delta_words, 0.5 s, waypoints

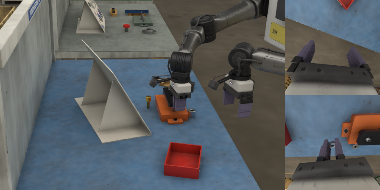R 152 689 1514, 0 100 1, -25 0 97, 16. L 316 595 1310, 0 100 0, -29 0 96, 94. Base. Camera 787, 1 39 92, 100 -2 0

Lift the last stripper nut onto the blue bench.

R right 1 down 76 near 5 cw 9 close 16 L right 0 B499500499
